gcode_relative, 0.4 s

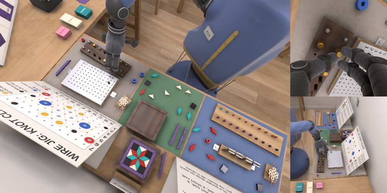R 670 -112 49, 24 7 -97, 59 78 20, 2, tips 0 -13 176, 15 13 178, -15 8 177. Base. Camera 757 255 634, -22 -26 -94, -86 50 6

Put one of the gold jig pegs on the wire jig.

G91 G1 X43.3 Y0.0 Z29.4 A0.0 B0.0 C0.0 S0.0
